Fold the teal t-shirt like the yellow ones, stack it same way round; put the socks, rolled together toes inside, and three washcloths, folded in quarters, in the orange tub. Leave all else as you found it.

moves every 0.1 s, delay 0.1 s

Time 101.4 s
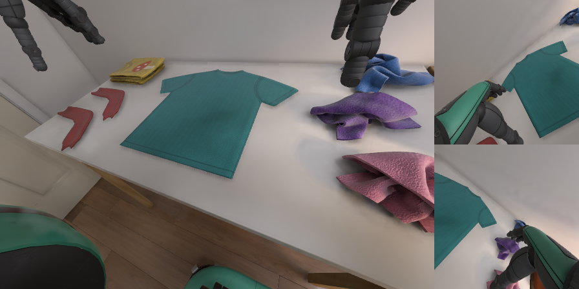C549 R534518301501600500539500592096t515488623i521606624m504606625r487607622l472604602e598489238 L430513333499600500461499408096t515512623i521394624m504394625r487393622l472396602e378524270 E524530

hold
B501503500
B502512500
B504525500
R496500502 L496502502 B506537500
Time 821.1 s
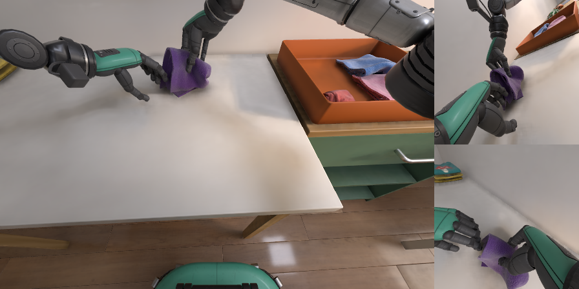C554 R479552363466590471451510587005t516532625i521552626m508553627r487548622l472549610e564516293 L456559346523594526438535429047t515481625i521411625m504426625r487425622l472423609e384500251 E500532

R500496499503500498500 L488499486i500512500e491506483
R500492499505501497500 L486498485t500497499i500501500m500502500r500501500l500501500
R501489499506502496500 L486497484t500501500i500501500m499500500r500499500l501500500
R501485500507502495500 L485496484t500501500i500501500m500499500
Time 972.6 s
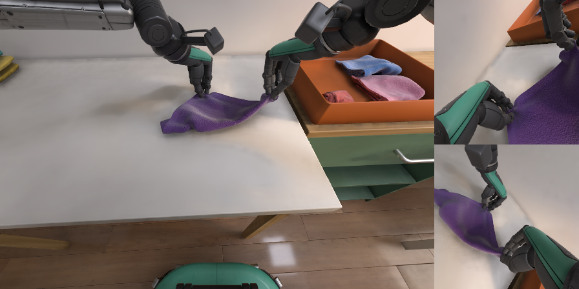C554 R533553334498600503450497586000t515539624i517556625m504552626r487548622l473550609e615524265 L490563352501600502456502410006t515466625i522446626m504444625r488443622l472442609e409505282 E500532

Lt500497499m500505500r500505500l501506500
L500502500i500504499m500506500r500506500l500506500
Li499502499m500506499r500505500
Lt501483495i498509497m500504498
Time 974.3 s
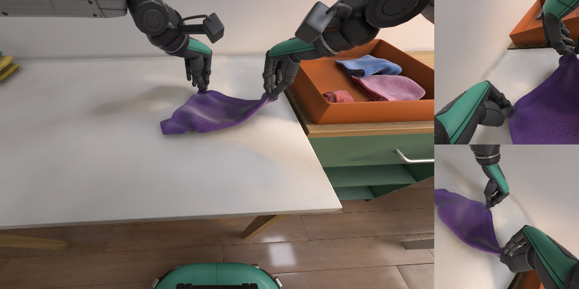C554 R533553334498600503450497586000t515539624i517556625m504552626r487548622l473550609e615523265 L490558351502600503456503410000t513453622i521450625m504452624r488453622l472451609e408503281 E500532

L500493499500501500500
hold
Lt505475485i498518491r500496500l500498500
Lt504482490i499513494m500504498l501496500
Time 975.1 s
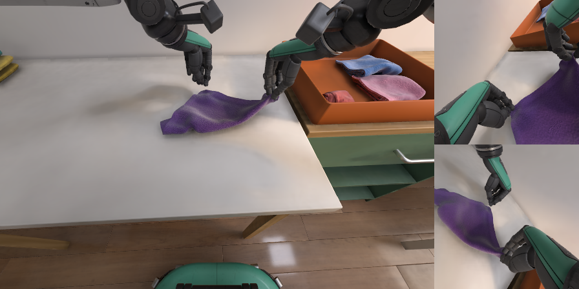C554 R533553333498600503450497587000t515539624i517556625m504552626r487548622l473550609e615523264 L490555351502600502456503410000t514453620i524450625m503450624r487446622l472445609e408502280 E500532

R508501490500502500500 L499492500t499527503i501480502m500479503r501488499
R508501489500502500500 L499491500500502500500t500517501i500486500m501486500r500492499l501490499
R509501488500502500500 L499492499i498495499r500494499l501496499
R509501487500502500500 L499492499500501500500t501501501
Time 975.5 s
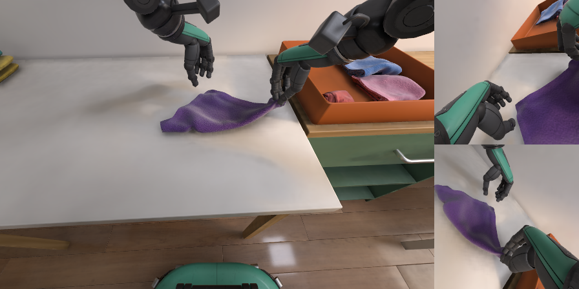C554 R537554329498600503452496588000t515539624i517556625m504552626r487548622l473550609e618524260 L490552351502600503454503412036t513479623i524428627m503428626r488431622l472427609e407501279 E500532

R508500487500503500500 L500492499501501500500l500499500
R508500487500503500500 L501493499501502500500
R508499487500503500500 L502494497500502500500i499500500
R507499487499503500500 L502495496t501499500i499501499
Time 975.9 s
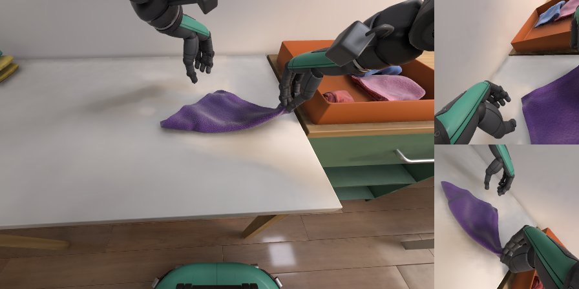C554 R540554324499600504456496590000t515539624i517556625m504552626r487548622l473550609e621524254 L490550351502600504452504412038t514480624i522427626m503427626r487427621l472425609e407500278 E500532

R505499488499503500500 L502495496500501500500
R504499490500502500500 L502497496
R504498492500501500500 L502498496500501500500
R502499495500501500500
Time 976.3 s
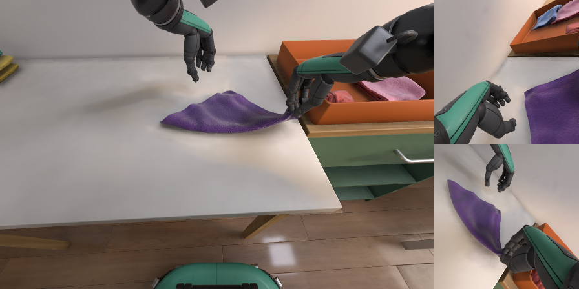C554 R543554318499600504459496591000t515539624i517556625m504552626r487548622l473550609e623524249 L491548349502600503451504413037t515479624i521428625m503427626r487427621l472425609e407499278 E500532

L500499499
hold
hold
hold
Le498505501
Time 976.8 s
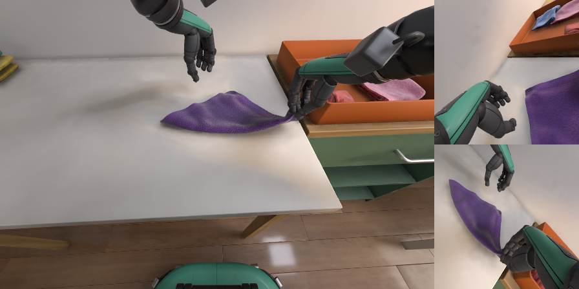C554 R543554318499600504460496592000t515539624i517556625m504552626r487548622l473550609e624524248 L491547349502600503450504413037t515479624i521428625m503427626r487427621l472425609e407499278 E500532

Le497515505
Re500499500 Le497524507
L500500500e496527507
Le499528508
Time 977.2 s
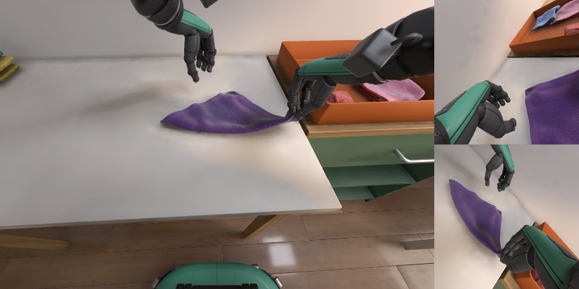C554 R543554318499600503460496592000t515539624i517556625m504552626r487548622l473550609e624524248 L491547349502600503450504413037t515479624i521428625m503427626r487427621l472425609e406505280 E500532

Le500527507
R501499499 Le502527507
Le504528507
Le504522505
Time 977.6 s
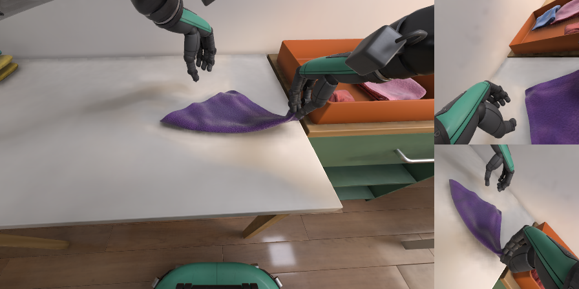C554 R543553317499600504460496592000t515539624i517556625m504552626r487548622l473550609e624524248 L491547348502600503450504413037t515479624i521428625m503427626r487427621l472425609e406516283 E500532

hold
hold
hold
R498500500 L498499500 B500500499
R496500501500499500500 L495499500 B500500497
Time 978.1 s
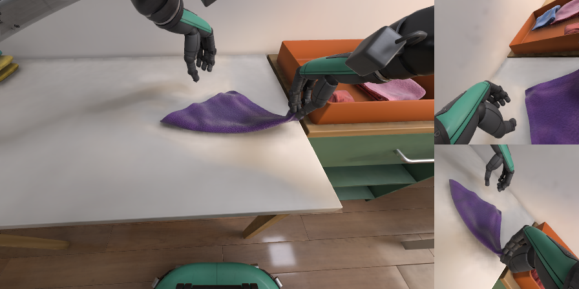C554 R543554318499600504460496592000t515539624i517556625m504552626r487548622l473550609e624524248 L491547349502600503450504413037t515479624i521428625m503427626r487427621l472425609e406522284 E500532

R493499502 L492500499500499500500 B500500493
R491499503500498500500 L489500498500498500500 B500500489
R489499504500497500500 L485500498500497500500 B500500486
R486500504500496500500 L482500498500496500500 B500500484
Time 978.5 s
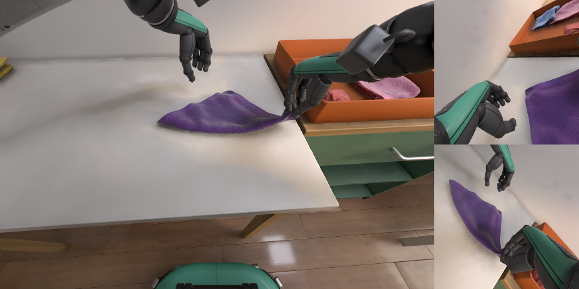C554 R541554318499600503459496591000t515539624i517556625m504552626r487548622l473550609e623524250 L488547348502600503451504413037t515479624i521428625m503427626r487427621l472425609e405522283 E500532

R483500504500496500500 L480500497500496500500e488503491 B500500482
R482500505500496500500 L478499497500496501500 B500500480
R481499505500496500500 L477499497500496501500 B500500478
R480499504501496500500 L476499496500496500500 B500500478
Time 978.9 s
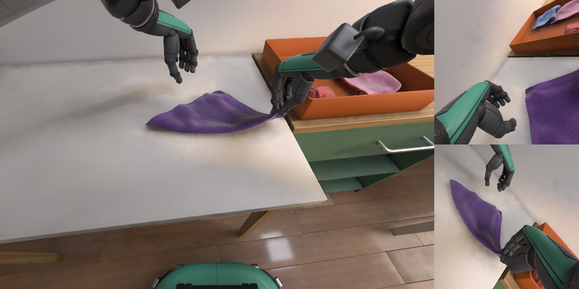C554 R534554321498600503453497588000t515539624i517556625m504552626r487548622l473550609e619524258 L479548347502600504457504410037t515479624i521428625m503427626r487427621l472425609e399523278 E500532

R480500504501496500500 L476500495500496500500 B500500478
R480500503500496500500e488497516 L477500495500496500500 B500500478
R481500503500496500500e491496513 L479499495499496500500 B500500479
R483499503500496501500 L480499495499496500500 B500500481
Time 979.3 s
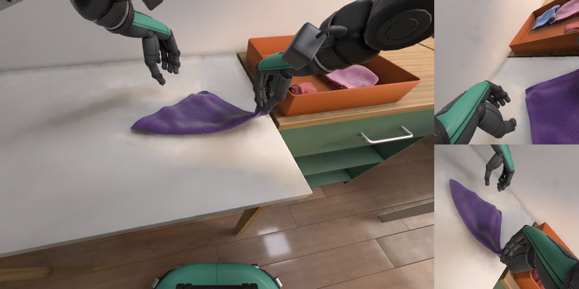C554 R525554322498600503448496585000t515539624i517556625m504552626r487548622l473550609e615524265 L469547346501600504462504407037t515479624i521428625m503427626r487427621l472425609e392523272 E500532

R485499502500497501500 L482499496500496500500 B500500483
R487500502500497500500 L485500496500497500500 B500500486
R490500501 L489500497500498500500 B500500489
R493500501500498500500 L492500498 B500500492
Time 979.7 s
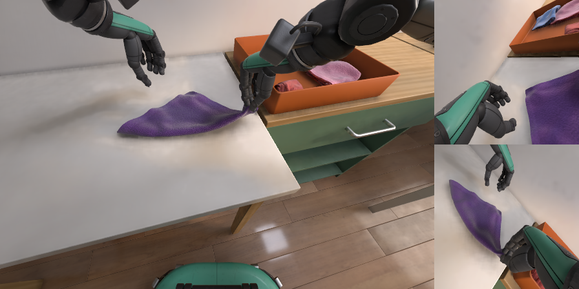C554 R518554324498600503443496582000t515539624i517556625m504552626r487548622l473550609e611523270 L461547344501600504468504405037t515479624i521428625m503427626r487427621l472425609e388522267 E500532

R496499500 L495499499 B500500495
L498499499
hold
hold
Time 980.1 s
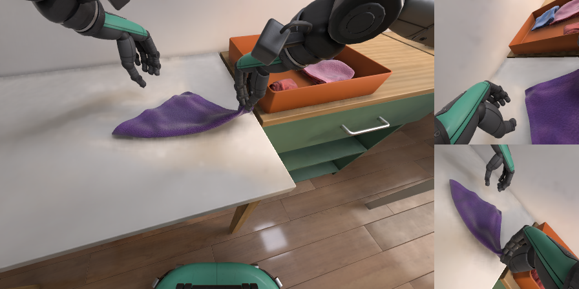C554 R516554324498600503442496581000t515539624i517556625m504552626r487548622l473550609e609523271 L459547343501600504468504405037t515479624i521428625m503427626r487427621l472425609e387522266 E500532

hold
L508500500499503500500
L515501501498507501500e507491508
L520503502498510502500e509488510
L522505502497512502500e512487512
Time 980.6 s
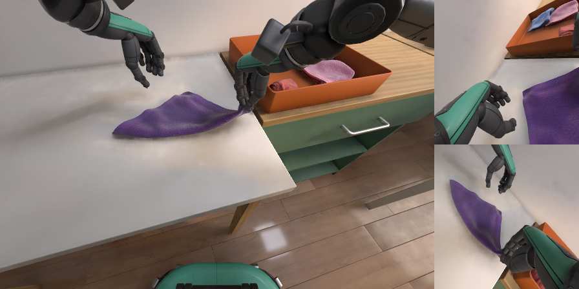C554 R516554324498600503442496581000t515539624i517556625m504552626r487548622l473550609e609523271 L461548343501600502465503406037t515479624i521428625m503427626r487427621l472425609e388521267 E500532

L522508502496513502500e512490512
L521509502497513501500e513491512
L518512501497513502500e512493511
L516513502497512502500e512492510
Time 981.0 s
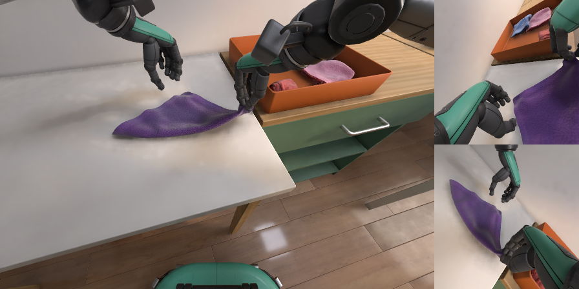C554 R516554324498600503442496581000t515539624i517556625m504552626r487548622l473550609e609523271 L471551344498600497447496415037t515479624i521428625m503427626r487427621l472425609e393516273 E500532

L513516501496508502500e512491509
L510516501496503502500e510492507
L506517500497501503500e509493506
L505516500498501502500e508494505
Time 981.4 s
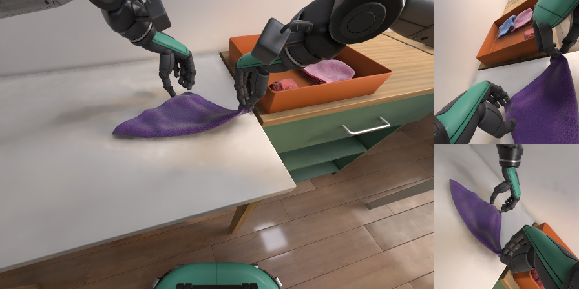C554 R516553324498600503442496581000t515539624i517556625m504552626r487548622l473550609e609523271 L477557345494599492437490423037t515479624i521428625m503427626r487427621l472425609e399512277 E500532

L502509501499500501500e505493502
Le502498501
hold
hold
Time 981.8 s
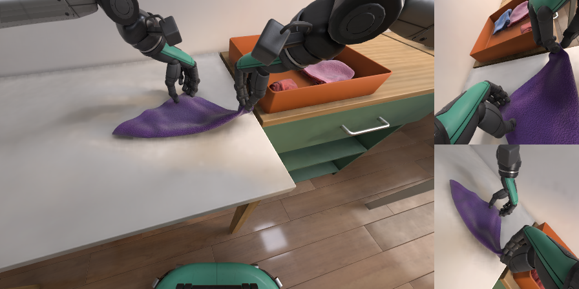C554 R516554324498600503442496581000t515539624i517556625m504552626r487548622l473550609e609523271 L478562345491599489437486424037t515479624i521428625m503427626r487427621l472425609e401511278 E500532

L500500499
L500500499
L500501499
hold
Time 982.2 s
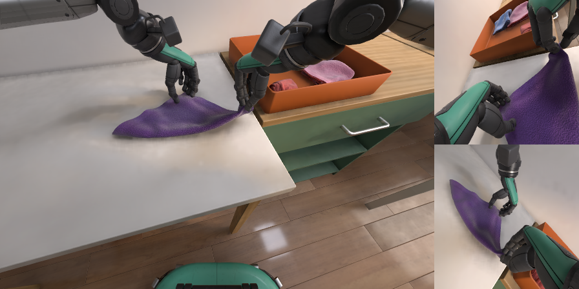C554 R516554324498600503442496581000t515539624i517556625m504552626r487548622l473550609e609523271 L478562345491599490437487423037t515479624i521428625m503427626r487427621l472425609e401511278 E500532

L500502500
hold
L500502500i499499500
L501502502
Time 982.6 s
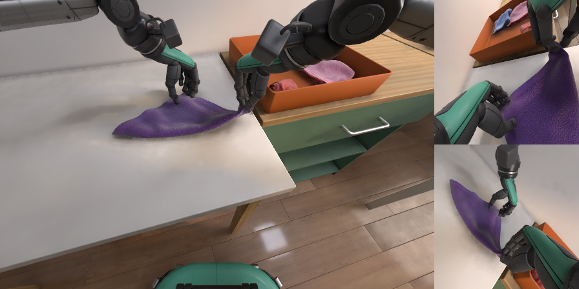C554 R516554324498600503442496581000t515539624i517556625m504552626r487548622l473550609e609523271 L478563345491599490437487423036t515479624i521428625m503427626r487427621l472425609e401511278 E500532

L503503504
L505503505
L505502506m501500500
L505503506
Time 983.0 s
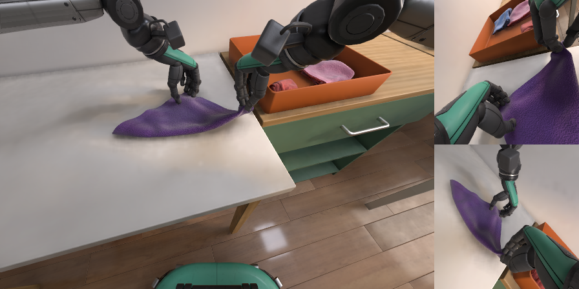C554 R516554324498600503442496581000t515539624i517556625m504552626r487548622l473550609e609523271 L479564346491599490437487423036t515479624i520429625m503428626r487427621l472425609e402511279 E500532

L505503506i501497501
L505503505m500499500
L505503505
L505504506i501496501m500498500
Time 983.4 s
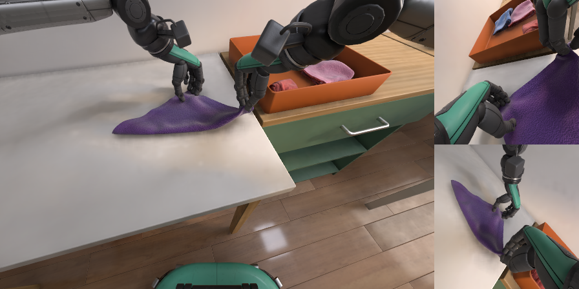C553 R516554324498600503442496581000t515539624i517556625m504552626r487548622l473550609e609523271 L481564349492599490437487423035t515479624i521430625m504429625r487427621l472425609e405511281 E500532

L505504506i500495502m500497501
Li500494501
Lt500499500i500492501
Lt500499501m500497501
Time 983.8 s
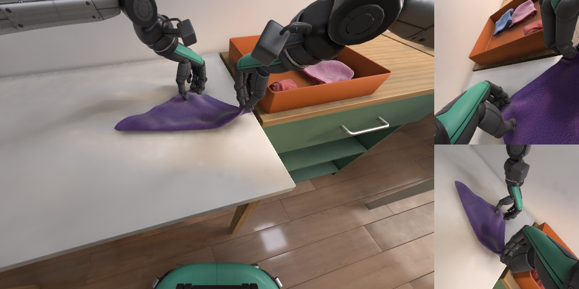C553 R516554324498600503442496581000t515539624i517556625m504552626r487548622l473550609e609523271 L483564351492599490437487423034t515479624i521431625m504429625r487427621l472425609e407511283 E500532

Li500492501
Li500492501
L499505500502500498500i500492501m499496501
L498506499505500496500
L498506498506500495500i501492501
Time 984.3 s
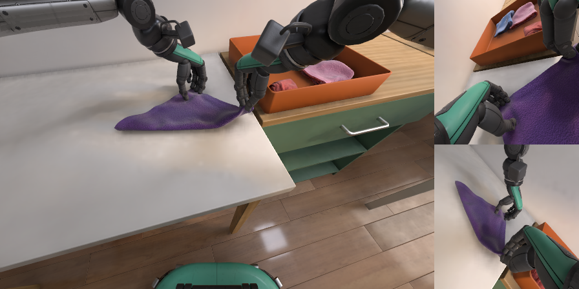C553 R516554324498600503442496581000t515539624i517556625m504552626r487548622l473550609e609523271 L483564351493599492437489423035t515478625i521429625m504428625r487427621l472425609e406512282 E500532

L498506498506500495500
Le492500494
L499506500501500499500t501501500i500498500m500499501
Li500501500
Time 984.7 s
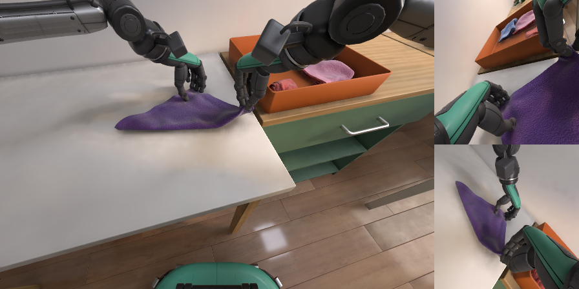C554 R516553324498600503442496581000t515539624i517556625m504552626r487548622l473550609e609523271 L482564351500600500436500423039t515478625i522422626m503426625r487427621l472425609e401512279 E500532

Li499502500m501500501
Lt500496499i499502499m501501499r500503500l500503500
L500505500t500492499i499505499m500503499
L500504500r500503500
L500503500t501491499i500504500
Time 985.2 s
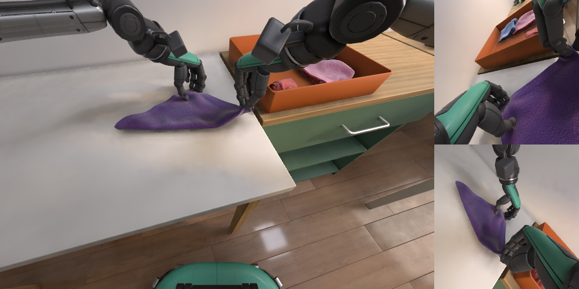C554 R516553324498600503442496581000t515539624i517556625m504552626r487548622l473550609e609523271 L482564350500600500436500423035t515476624i521425625m504428625r488430621l472428609e401512279 E500532

Lm500501500r500501500l500501500
Lt501496500m500501500r500502500l500502500
Lt500499500
Lm500501500r500502500l500502500
Lr500502500l500502500
